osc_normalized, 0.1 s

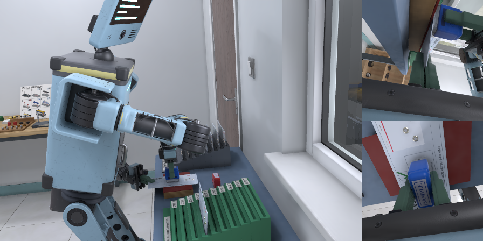R 255 62 68, 0 1 -100, -1 -100 -1, 26. L 165 77 32, 70 -71 -1, 1 0 100, 0. Base. Camera 260 -1280 681, 4 96 -27, 99 -6 -8

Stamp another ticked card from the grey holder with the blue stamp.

[0.000, 0.000, -0.041, 0.000, 0.000, 0.000, 1.00, 0.000, 0.000, 0.000, 0.000, 0.000, 0.000, 0.99, 0.000, 0.000, 0.000]
